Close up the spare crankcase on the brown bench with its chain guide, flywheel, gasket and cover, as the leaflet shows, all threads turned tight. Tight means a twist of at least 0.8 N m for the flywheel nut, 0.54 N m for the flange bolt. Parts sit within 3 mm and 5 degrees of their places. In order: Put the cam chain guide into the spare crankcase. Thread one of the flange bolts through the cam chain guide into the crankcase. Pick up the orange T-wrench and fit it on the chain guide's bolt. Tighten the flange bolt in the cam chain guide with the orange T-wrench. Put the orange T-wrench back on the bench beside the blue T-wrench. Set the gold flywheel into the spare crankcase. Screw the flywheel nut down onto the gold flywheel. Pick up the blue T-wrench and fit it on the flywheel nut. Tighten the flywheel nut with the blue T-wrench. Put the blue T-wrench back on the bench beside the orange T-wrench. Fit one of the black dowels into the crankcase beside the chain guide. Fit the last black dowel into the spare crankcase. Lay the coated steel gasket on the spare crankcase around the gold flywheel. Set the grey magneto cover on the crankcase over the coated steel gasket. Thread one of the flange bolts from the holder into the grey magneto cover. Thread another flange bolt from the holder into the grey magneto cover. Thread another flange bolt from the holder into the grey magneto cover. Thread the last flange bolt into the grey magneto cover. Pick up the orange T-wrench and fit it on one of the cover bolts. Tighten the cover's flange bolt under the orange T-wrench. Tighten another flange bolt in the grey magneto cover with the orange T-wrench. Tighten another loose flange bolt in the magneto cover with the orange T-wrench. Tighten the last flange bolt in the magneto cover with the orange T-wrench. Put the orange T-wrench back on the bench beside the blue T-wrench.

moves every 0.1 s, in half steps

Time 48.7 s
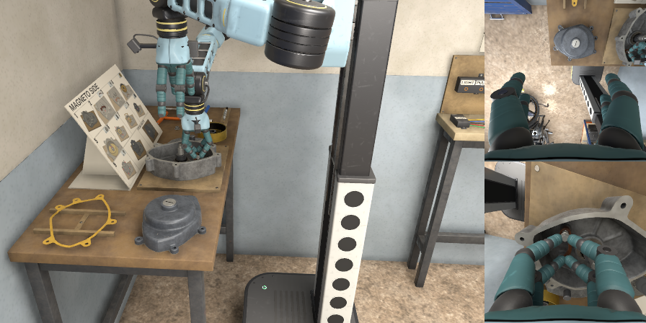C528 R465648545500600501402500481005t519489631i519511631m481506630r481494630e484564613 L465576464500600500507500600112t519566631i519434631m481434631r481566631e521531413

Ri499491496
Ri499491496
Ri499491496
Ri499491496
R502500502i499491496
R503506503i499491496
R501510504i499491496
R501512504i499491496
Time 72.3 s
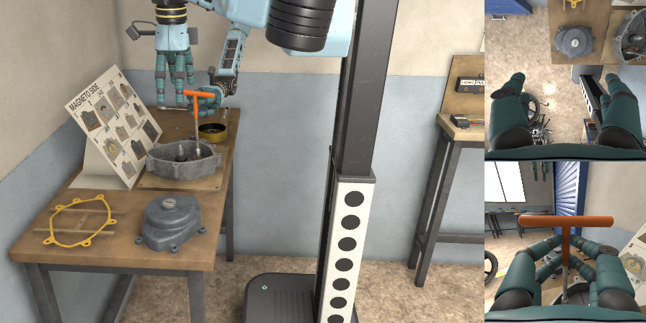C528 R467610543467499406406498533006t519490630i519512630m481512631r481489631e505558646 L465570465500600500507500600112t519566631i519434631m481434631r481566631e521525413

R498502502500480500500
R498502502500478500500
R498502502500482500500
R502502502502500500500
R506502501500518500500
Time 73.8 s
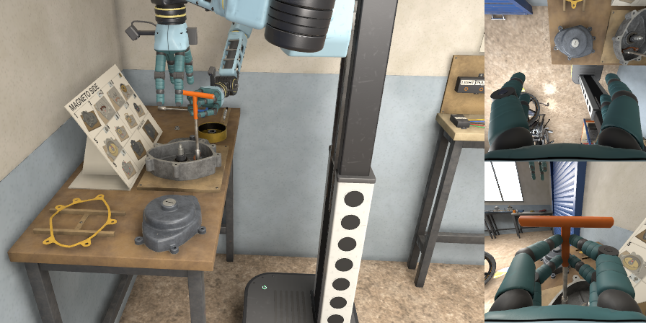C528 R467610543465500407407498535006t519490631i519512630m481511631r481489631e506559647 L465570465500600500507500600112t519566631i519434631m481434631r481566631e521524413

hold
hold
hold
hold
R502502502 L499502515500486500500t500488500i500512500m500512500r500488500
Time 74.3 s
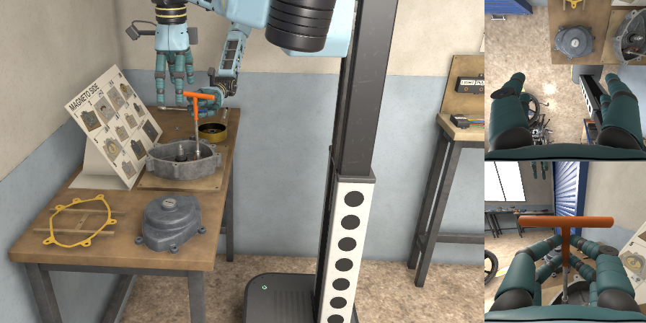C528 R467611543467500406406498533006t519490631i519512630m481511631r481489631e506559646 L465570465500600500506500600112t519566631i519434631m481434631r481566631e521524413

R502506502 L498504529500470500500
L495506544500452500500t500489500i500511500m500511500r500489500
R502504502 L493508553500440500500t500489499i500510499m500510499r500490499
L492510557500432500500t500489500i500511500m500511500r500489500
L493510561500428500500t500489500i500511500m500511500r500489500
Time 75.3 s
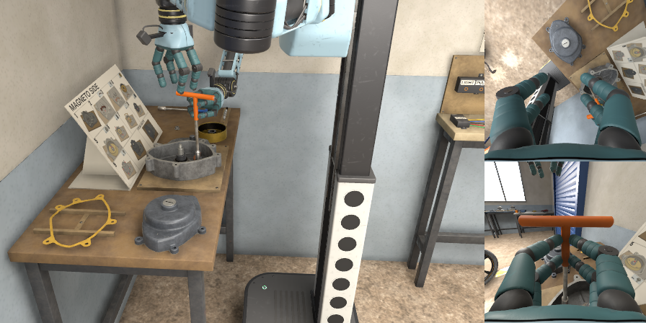C528 R467611543467499406406498533006t519490631i519512630m481511631r481489631e506559646 L462574488500600500424500565043t519528631i519469631m481469631r481532631e501527421

Rt500517492i500475487m500475486 L500512567502426500500t500495500i500512500m500512500r500488500
L502514567502426500500t500495500i500506500m500506500r500494500
L503514569500426500500t500496500i500506500m500506500r500494500
L503514569500426500500t500496499i500505499m500505499r500495499
L505514569500426500500t500489497i500517495m500517495r500484495
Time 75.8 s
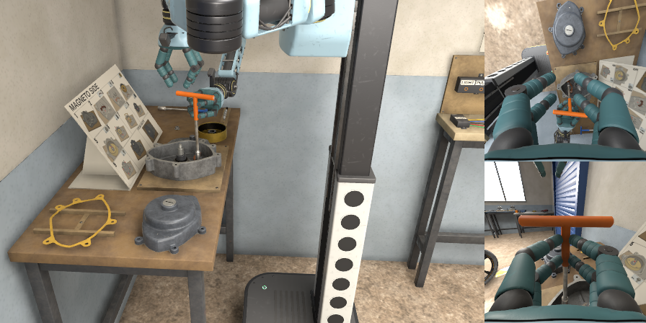C528 R467611543467499406406498533006t519490631i519512630m481511631r481489631e506559646 L462577502500600500401500516024t519519631i519480631m481480631r481520631e489529430

L505514569500426502500t500499500i500502500m500502500r500498500
L507514568500428502500t500502501
L507514570500428502500
L509516570502426500500
L509516570502426500500
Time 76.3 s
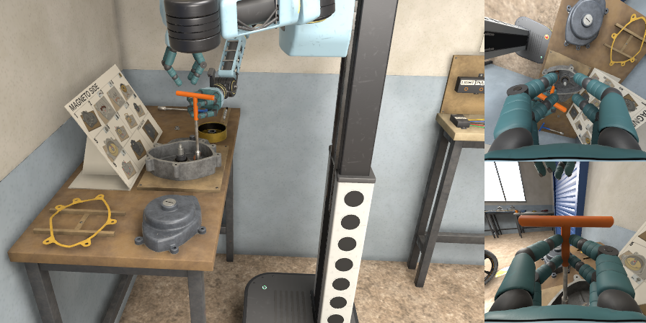C528 R467611543467499406406498533006t519490631i519512630m481511631r481489631e506559646 L463580517500600500407500463022t519519631i519481631m481481631r481519631e479532442

L509518568502426500500
L510518565500428502500
L510518565500430502500
L511518561500434502500
L510518555502440500500
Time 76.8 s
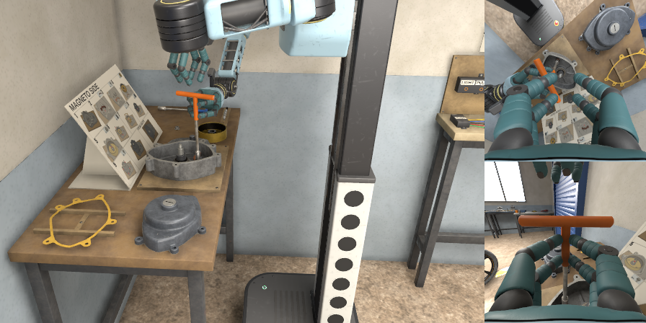C528 R467611543467499406406498533006t519490631i519512630m481511631r481489631e506559646 L465584530500600499434499425022t519519631i519481631m481481631r481519631e472535455

L511518549502446500500
L509516541502452500500
L508516535500460502500
L506516529500470502500
L507516521
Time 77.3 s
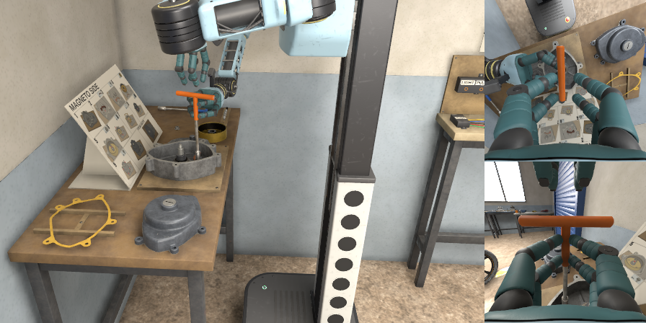C528 R467611543467499406406498533006t519490631i519512630m481511631r481489631e506559646 L466588540500600499464499407022t519519631i519481631m481481631r481519631e470538463

L505516513502492500500
L503512505
hold
L502502500
hold
hold
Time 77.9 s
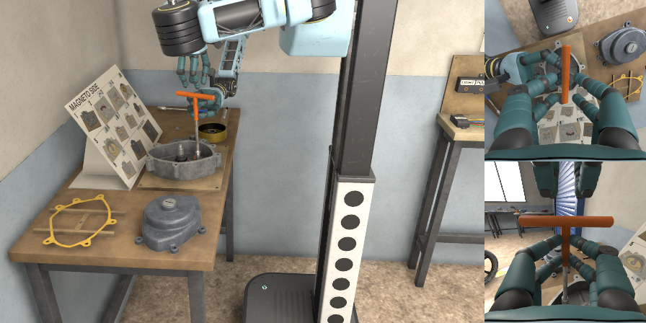C528 R467611543467499406406498533006t519490631i519512630m481511631r481489631e506559646 L466590541500600500466500406022t519519631i519481631m481481631r481519631e469539465

L504522499
L505544497500502500500
L505552497
L503544497
hold
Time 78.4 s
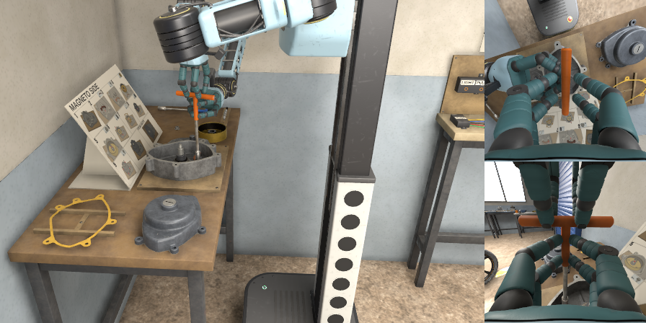C528 R467611543467499406406498533006t519490631i519512630m481511631r481489631e506559646 L467598541500600500465500406022t519519631i519481631m481481631r481519631e470542465

L502512498
hold
Lt500495500i500505500m500505500r500495500
hold
Lt500495500i500505500m500505500r500495500
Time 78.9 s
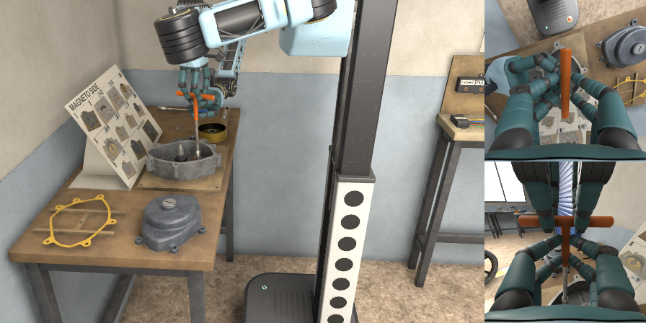C528 R467611543467499406406498533006t519490631i519512630m481511631r481489631e506559646 L467599541500600500465500406015t519515631i519484631m481485631r481516631e470543465

Lt500495500i500505500m500505500r500495500
Lt500495500i500505500m500505500r500495500
Lt500497498i500504498m500504498r500496498
Lt500492496i500513494m500513494r500487494
Lt500486493i500522489m500522489r500479489
Lt500484493i500524488m500524488r500477488
L504498499t500485493
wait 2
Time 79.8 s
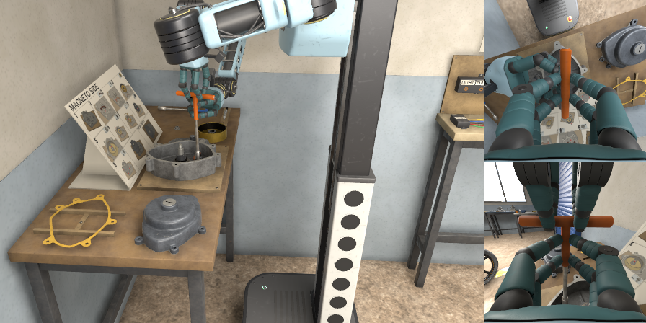C528 R467611543467499406406498533006t519490631i519512630m481511631r481489631e506559646 L467599541500600500465500406009t519512630i519488631m481488631r481513631e470543465

Rt500509496i500487494m500487494r500510496
Rt500501500i500501500m500499500r500499500
Rt500498500i500502500m500502500r500498500
Rt500496500i500504500m500504500r500496500
Rt500492500i500507500m500507500r500493500
Rt500492500i500507500
Rt500495500i500503500m500504500
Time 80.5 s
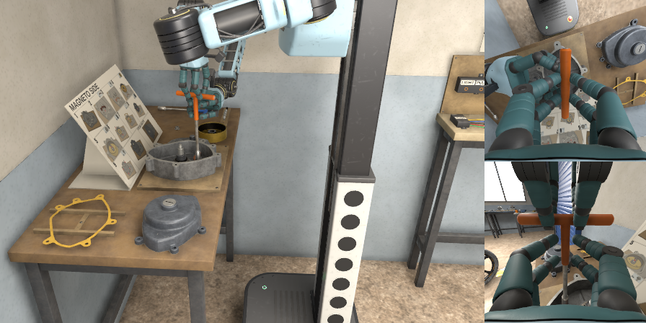C528 R467612543467500406406498533021t519482631i519519631m481518631r481482631e506559646 L467599541500600500465500406008t519512630i519488631m481488631r481513631e470543465

hold
hold
hold
R499500494 L502498498500526500500
R495502487 L500498498500574500500
R489504476 L499498496500618500500
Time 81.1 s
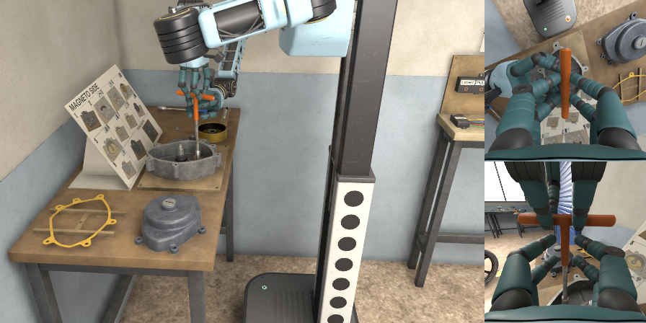C528 R467612542467499406406498533023t519480631i519520631m481520631r481480631e505559645 L467599541500600500451500413008t519512630i519488631m481488631r481513631e470543465

R484504465 L499498496500642502500
R484504465t500505500i500496500m500495500r500505500 L501498496500648502500
R491502475 L501498496500650500500
Rt500505500m500495500r500505500 L499498496500650500500
Rt500505500i500496500m500495500r500505500 L500498498500652500500e496476499
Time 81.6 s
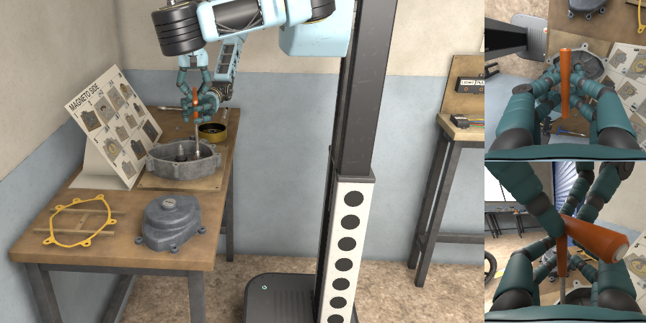C528 R464613537467500406406498533015t519485631i519516631m481515631r481484631e503562641 L466599540500600500400500500008t519512630i519488631m481488631r481513631e469539464

R502500502t500505500i500496500m500495500r500505500 L502498500500652500500
Rt500505500m500495500r500505500 L502498500500652502500
R504500501t500505500i500496500m500495500r500505500 L502498498500650502500
R504498501t500505500i500496501m500495500r500505500 L502498498502650500500
Rt500505500m500495500r500505500 L503498497500650500500
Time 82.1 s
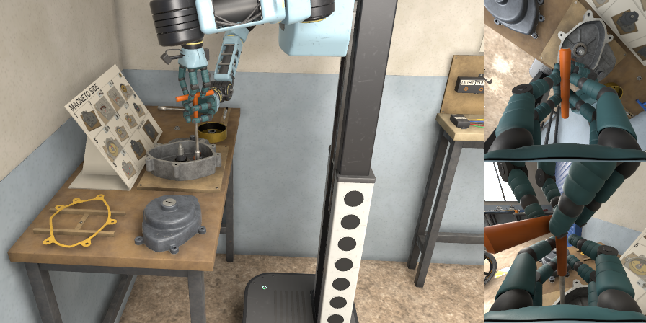C528 R464613537467500406406498533003t519492631i519511631m481509631r481491631e503562641 L466599540500600500455500589008t519512630i519488631m481488631r481513631e469535465

Ri500496500m500496500r500505500 L504498499500652500500
R502500502t499500500i500494500m500497500 L504498499500652500500
R503500503t500503499i500495498m500495498r500505498 L502498500500652500500
Rt500510496i500488494m500486493r500514493 L502498498500650500500
Rt500516492i500481488m500478487r500522487 L502498498500650500500
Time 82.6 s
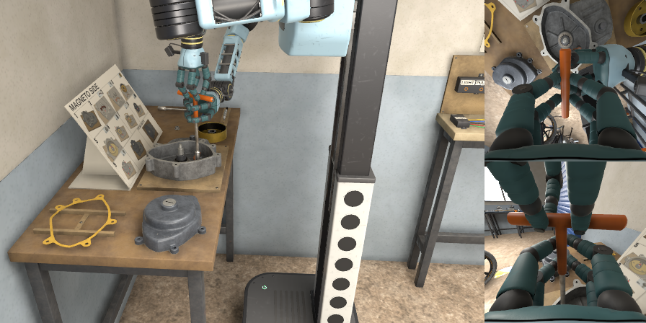C528 R464613537466500406406498534000t519494631i519506631m481506631r481493632e503561642 L466599541500600500560500580008t519512630i519488631m481488631r481513631e468532465

Rt500516491i500479487m500477486r500524485 L503498497500652498500
Rt500516491i500479487m500477486r500525485 L503498497500652498500
Ri500479488 L503498497500652500500
L503498497500650500500
L503498497500650500500
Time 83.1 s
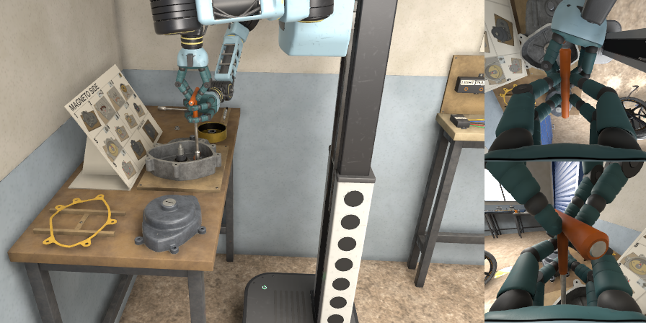C528 R464613537466500406406498534000t519495631i519505630m481504631r481494631e503562642 L466599541500600500598500482008t519512630i519488631m481488631r481513631e468530466

L503498497500652500500e498482502
L503498497500652500500
L503498497500652500500
L502498498498624500500
L502498498498578500500
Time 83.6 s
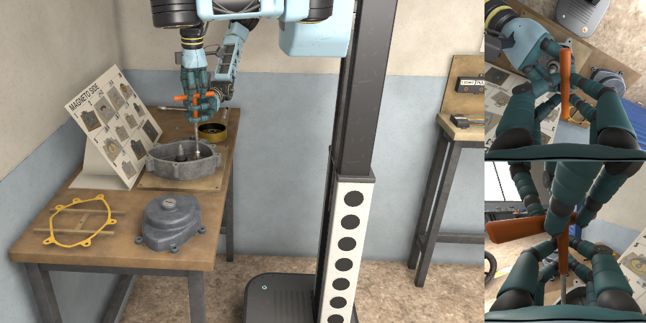C528 R464613537466500406406498534000t519495631i519505630m481504631r481494631e503562642 L466600541500600500530501405008t519512630i519488631m481488631r481513631e468527466

Lt500493497i500512495m500512495r500488495
Lt501500500i500499500m500499500r500499500
Lt500502500i500498500m500498500r500502500
Lt500504500i500496500m500496500r500504500
Lt500511500i500490499m500490499r500511499
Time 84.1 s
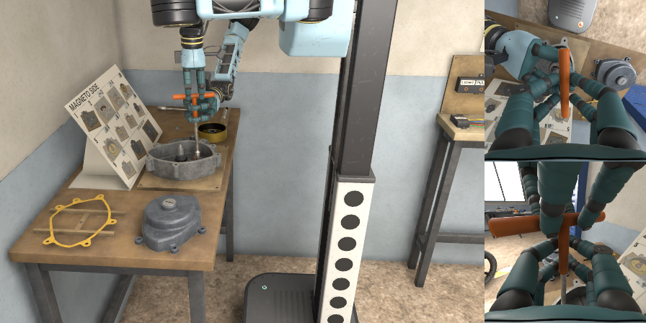C528 R464613538466500406406498534000t519495631i519505630m481504631r481494631e503562642 L466599540500600500516500401014t519514630i519484631m481484631r481515631e468527466

Lt500514500i500485499m500484499r500514500
Lm500488499
L502498500t500506500i500494500m500494500
hold
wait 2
L502496500
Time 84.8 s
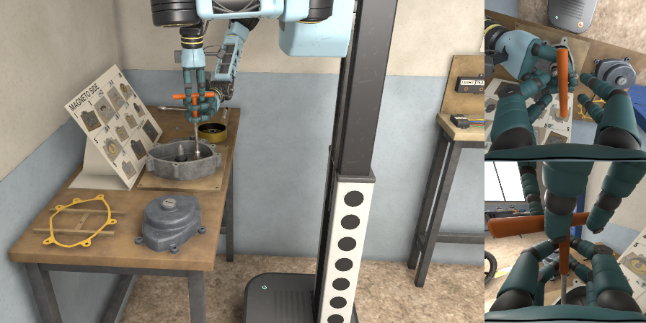C528 R464613538467500406406498533000t519495631i519506630m481505631r481494631e503562642 L466599540500600500516500401041t519528631i519471631m481471631r481528631e468527466

L504484499
L504464499
L503460497500476500500
L502470498500430500500
L502484498500390500500
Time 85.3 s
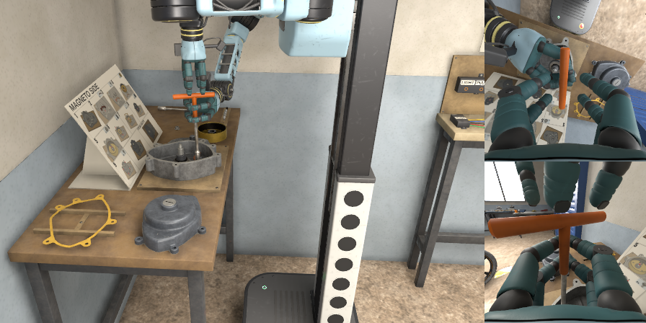C528 R464613538467500406406498533000t519495631i519506630m481505631r481494631e503562642 L466594540500600500529500404041t519528631i519471631m481471631r481528631e468525465

L502494500500366500500
L502498500500360500500
L502500500500358500500
L502500498500358500500
L502500498500358502500e500500498
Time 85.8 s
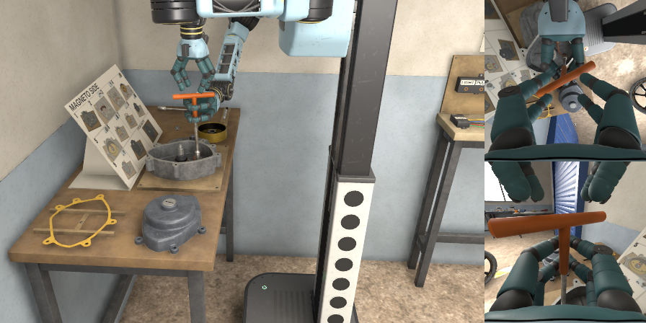C528 R464613538467500406406498533000t519495631i519506630m481505631r481494631e503562642 L466593541500600499593500463041t519528631i519471631m481471631r481528631e468526465

L502500498500358502500
L502500500500358502500
L504498499500358500500
L504498499500358500500
L504500499500356500500
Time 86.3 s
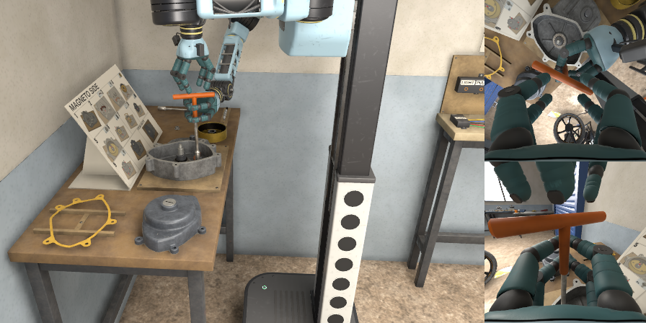C528 R464613538467500406406498533000t519495631i519506630m481505631r481494631e503561642 L466593541500600499578500562041t519528631i519471631m481471631r481528631e468527465

L502500498500356500500
L502500498500358502500e500500500
L502498498500358502500
L502498500500358502500
L502498500500358500500
